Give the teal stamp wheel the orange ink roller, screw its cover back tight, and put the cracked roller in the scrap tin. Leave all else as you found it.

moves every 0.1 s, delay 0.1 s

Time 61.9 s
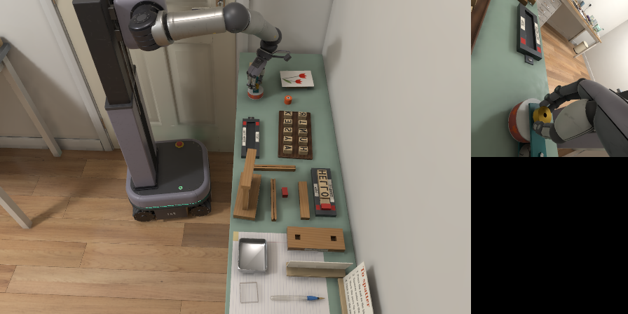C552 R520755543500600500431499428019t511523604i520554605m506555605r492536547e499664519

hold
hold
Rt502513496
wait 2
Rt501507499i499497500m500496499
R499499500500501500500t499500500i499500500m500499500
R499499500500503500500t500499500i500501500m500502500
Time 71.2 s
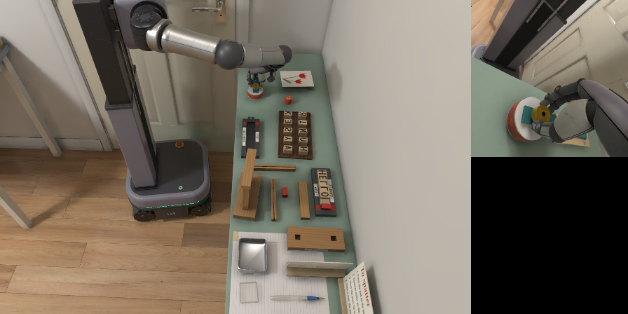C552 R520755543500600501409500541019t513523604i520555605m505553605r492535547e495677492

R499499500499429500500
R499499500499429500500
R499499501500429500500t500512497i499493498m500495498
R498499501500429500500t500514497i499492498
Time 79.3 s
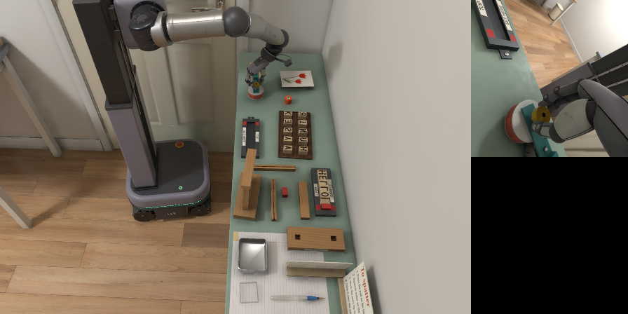C552 R520753543500600500409500459019t512522604i521553606m506553605r492535548e499665515

hold
hold
R499494500
R499489499500503500500
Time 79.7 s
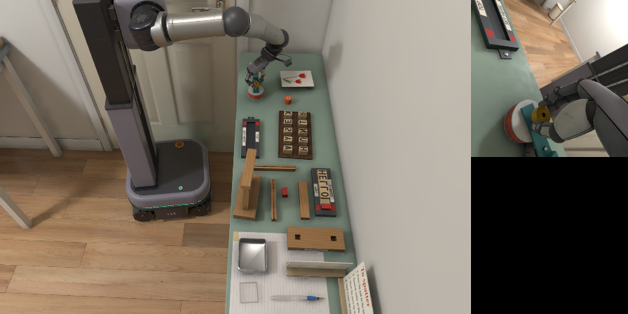C552 R520753543500600500409500460019t512522605i521553606m505553605r492536547e499665515

R499482493500516500500
R499480485500532500500
R498486476500549500500
R498495470500561500500
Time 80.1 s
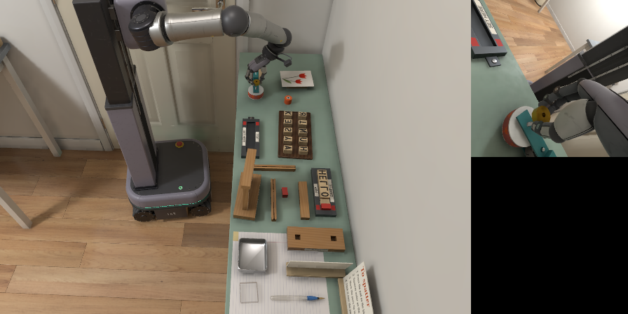C552 R520747540500600500402500480019t512522605i521553606m505553605r492536547e498662510

R497502468500568501500i497488496m500496499
R498508468500568501500
R498521475500555501500
R498535483499538500500
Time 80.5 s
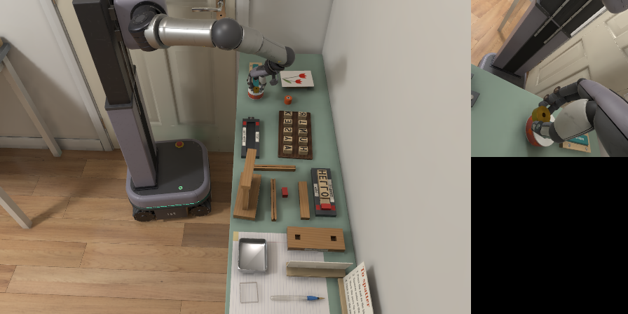C552 R520748529499600500416499554019t512522605i520553606m505553605r492536547e493660491

R498542492499520500500
R499540497
R500528500
R499516501
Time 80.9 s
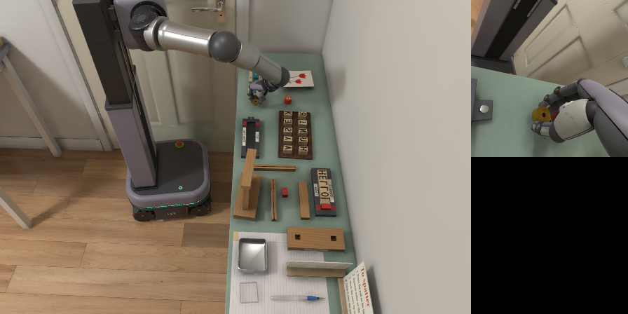C552 R520763526499600500432500574019t512522605i520553606m505553605r492536547e492668485

hold
hold
hold
Rt502511497i499491497m500497499
Rt501504499i500497499m500499499
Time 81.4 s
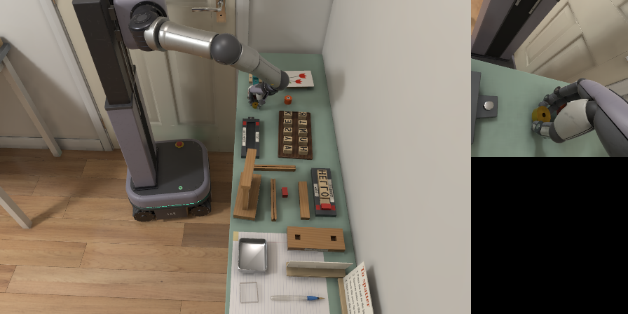C552 R519764526499600500432500573019t512522605i520553606m505553605r492536547e492669486

Rt500499500i500501500m500501500
Rt500498500i499502500m500502500
Rt500497500i499503500m500504500
R500498500t500496500i500504500m500505500
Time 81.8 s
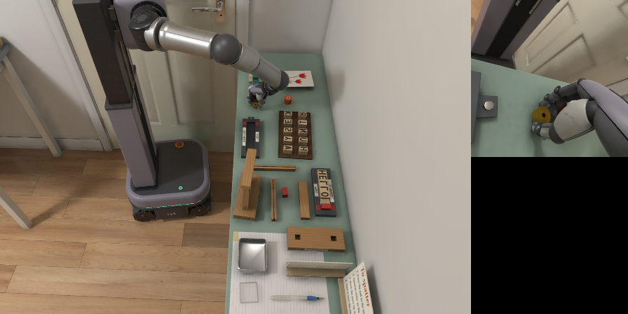C552 R519764526499600500432500573022t512519605i520555606m505554605r492536547e492669486

R500493500t500493500i500510499m500509500r500499504
R499486500t500496500r500498505
R499473501t500499500i500505500r500498506
R499463504500498500500i500501500r500499505
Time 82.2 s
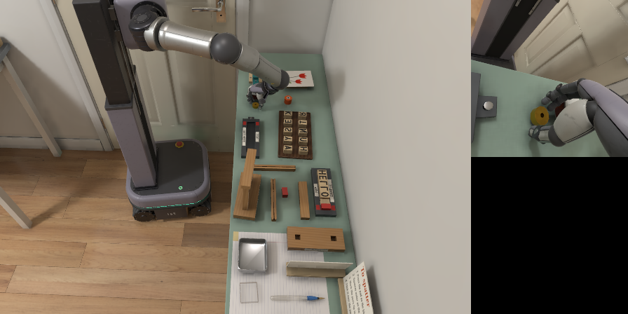C552 R520762526499600500432500573037t512514605i520564605m505564605r492534551e491667485

R500461519500489500500
R501466536500477500500
R502478556500464500500
R504489568500456500500
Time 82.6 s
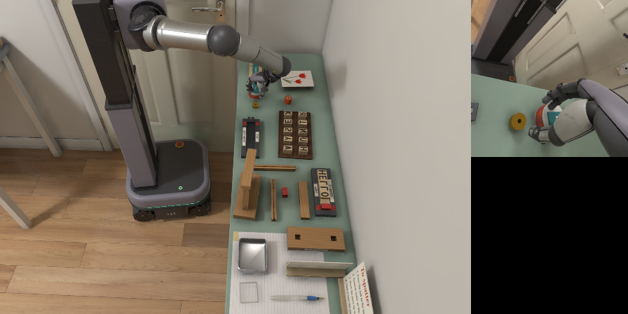C552 R520751530499600500425500566037t512514605i520564605m505564605r492534555e491661487

R503499572500453500500
R502503568501456500500
R500507548501468500500
R499509527
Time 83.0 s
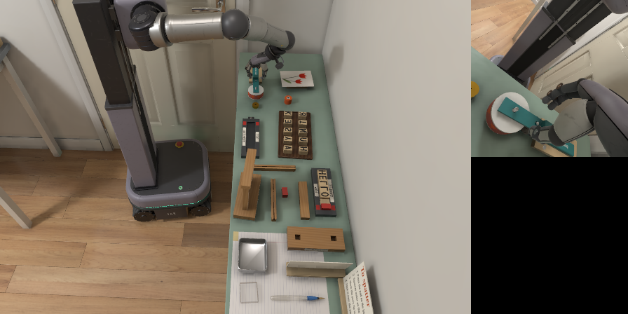C552 R521749553499600499402500519037t512515605i520564605m505564605r492534555e499665512

R499507510500494499500
hold
hold
R499500500500500500500
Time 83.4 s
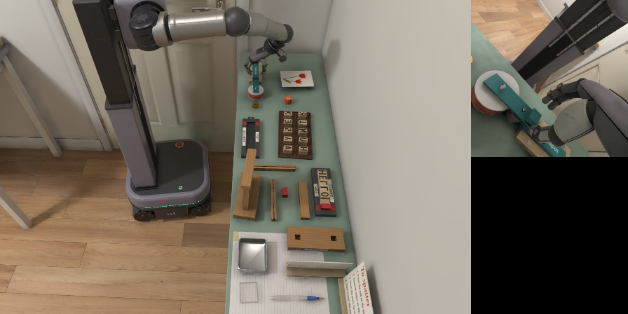C552 R521751560500600500400500504037t512515605i520564605m505564605r492534555e499669520

hold
hold
R499504500500499500500t500506500i500495500m501495500
R498509500500498500500
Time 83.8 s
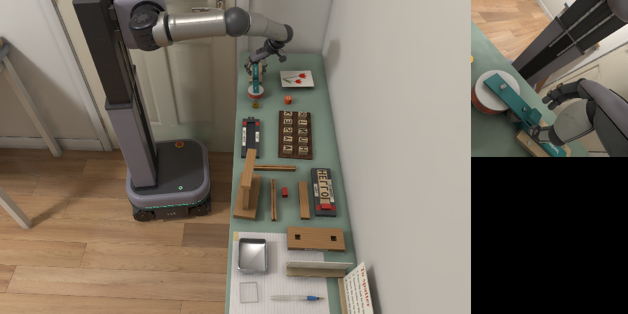C552 R521752560500600500400500504037t512515605i520564605m505564605r492534555e499669520

R498513500t500505500i500495500m500495500
R499512501t500505500i500495500m500495500
R499508501t500505500i500495500m500495500
Rt500505500i500495500m500495500
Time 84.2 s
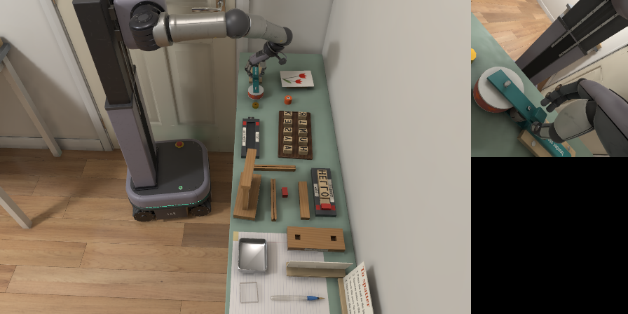C552 R521755560499600500400499502024t512521605i520558605m505558605r492534555e499671521

R499501500t500504500i500495500m500495500
Rt501500500i500498500m500495500
Rt501505498i500498499m500499499
Rt501510497i499497498m500498498r500500499
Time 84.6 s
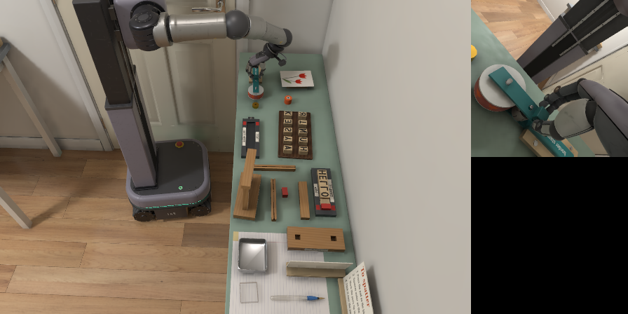C552 R521756560500600500400500502018t513523605i520554606m506553606r492534555e499672521

Rt501514496i499495498m500497498r500500497
Rt501512497
Rt501511497m499495498r500500498
Rr500500498
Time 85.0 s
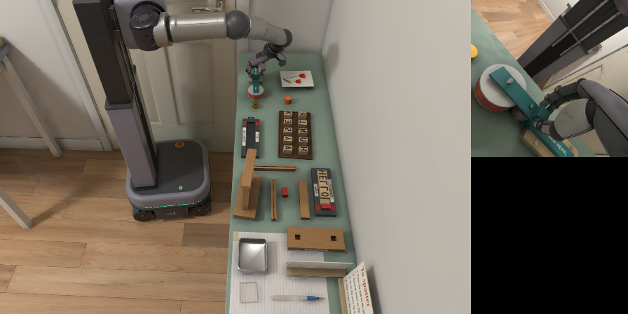C552 R521756560500600500400500502016t512526604i520554605m506554605r492534552e499672521

Rr500500498
hold
Rr500500498
R500499500
hold
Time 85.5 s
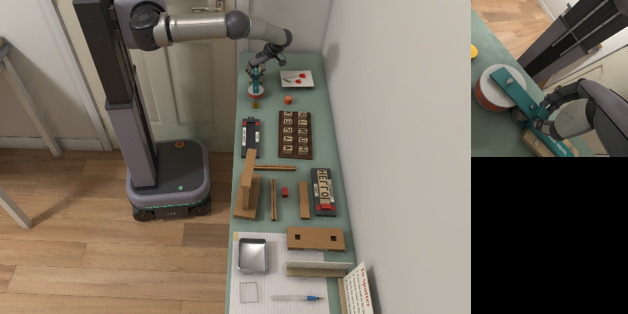C552 R521756560500600500400500502016t512526604i520554605m505554605r492534550e499672521

Rr500501498
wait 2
R499498500
R499495500t501510497r500501499
R499490500
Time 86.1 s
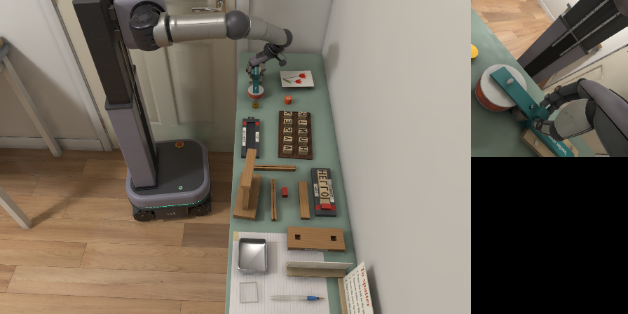C552 R521756559500600500400500502016t512526604i520554605m505554605r492535547e499672521

R498485500
R492477499
R483473496
R468484492501500501500
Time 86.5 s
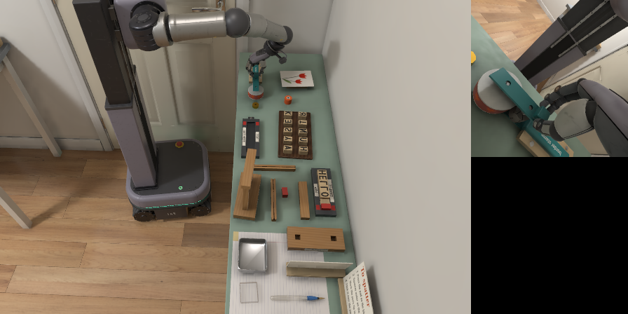C552 R520751559500600500400500502016t512526604i520554605m505554605r492536547e499666519

R456502488
R461525489
R475539493
R489541498
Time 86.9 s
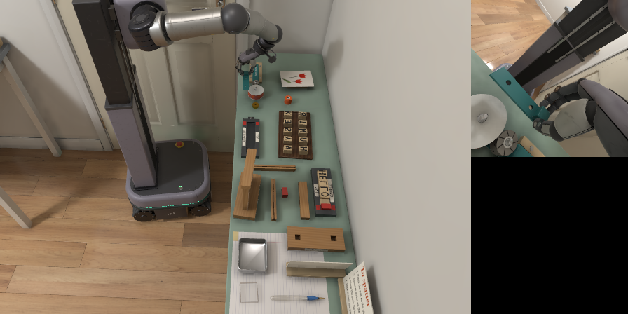C552 R509751556499600501400499502016t512526604i520554605m505554605r492536546e498662513

R496534500
R499521501
R499511500
hold
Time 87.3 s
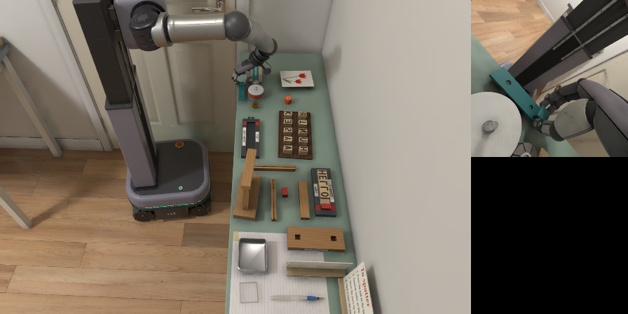C552 R506763555498600501400498502016t512526604i520554605m505554605r492536546e499669514

hold
hold
R499500501500499500500t500508498i499495499m500497499
Rt500503500i500498500m500499500
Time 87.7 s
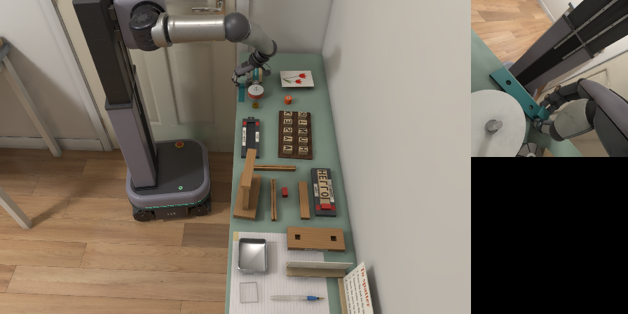C552 R506764555499600501400499502016t512526604i520554605m505554605r492536546e499670515

Rt500499500i500501500m500501500
R500499501t500498500i500502500m500502500
Rt500497500i500504500m500503500
R500498501t500496500i500504500m500504500
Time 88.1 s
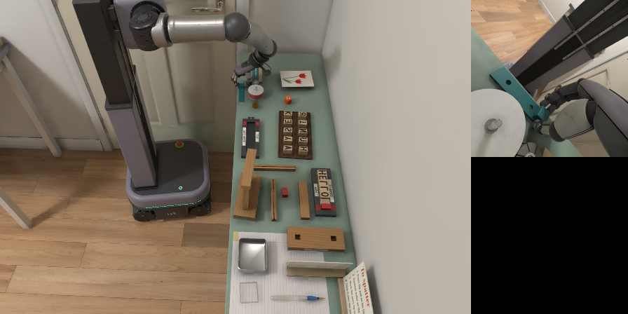C552 R507764555499600501400499502021t512523604i520556605m505556605r492536546e499670515

R499494501t500488500i500512500m500512500r500499504
R499487500t500487500i500512500m500512500r500499505
R499474500m500509500r500500506
R502463500500501500500r500499505
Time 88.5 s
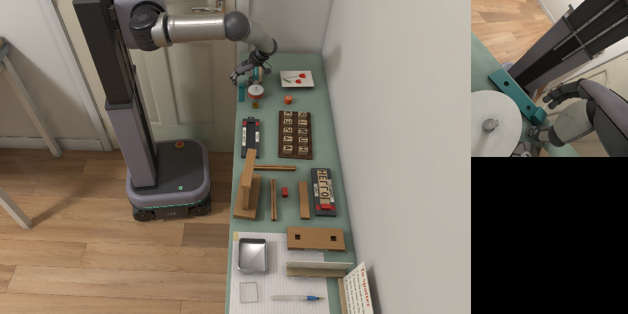C552 R507761555499600501400499502045t512511605i520569605m505568605r492535551e499667514

R517461500
R533469500499502499500r500499502
R540490500
R536510501
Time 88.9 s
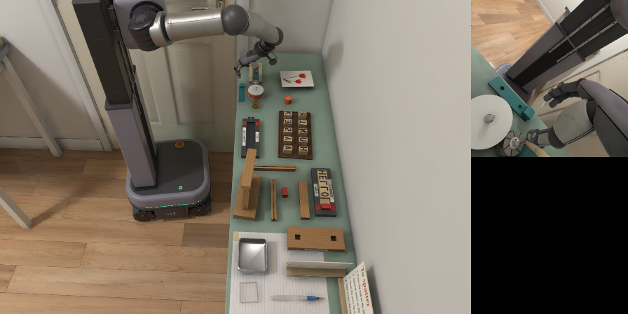C552 R515750555499600501400499503048t512509605i520570605m505569605r492534555e498663514

R522521501
R510519501
R502512500
hold
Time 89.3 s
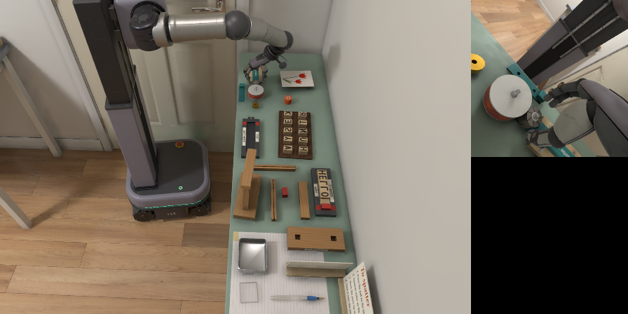C552 R521756555499600500400499504048t512509605i520570605m505569605r492534555e499671518

hold
hold
hold
R499503501t501505500i500495500m500495500
R499507501
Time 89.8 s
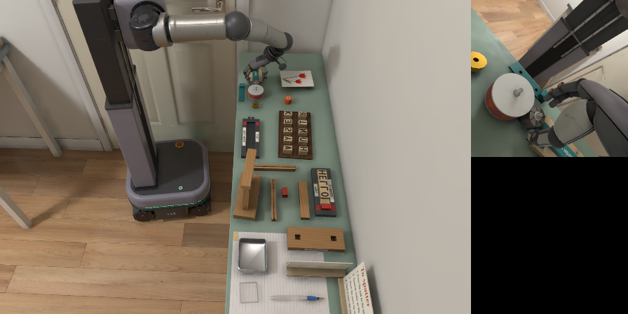C552 R521757555499600500400499504048t512509605i520570605m505569605r492534555e499671518

R499511500t500505500i500495500m500495500
R499511500t500504500i500495500m500495500
Rt500504500i500495500m500495500
Rt500504500i500495500m500495500
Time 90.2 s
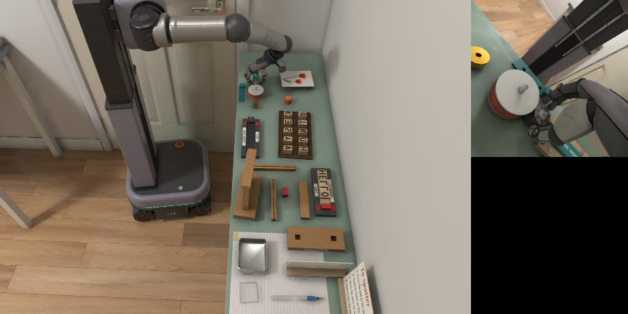C552 R521761555499600500400499503033t513515605i520562605m505561605r492534555e499674519

Rt500504500i500495500m500495500
Rt500504500i500495500m500495500
Rt500505500i500495500m500495500
Rt500501500i500499500m501500500
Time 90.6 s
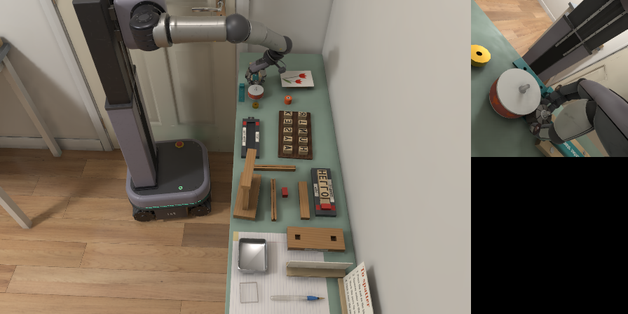C552 R521761555499600500400499504025t513519605i520557606m505556605r492534555e499674519

R499497501t500506499i500497499m500498499
R499494501t501511497i499495498m500496498r500500498
R499487501t501515496i499493498m500493497
R499479500r500500497
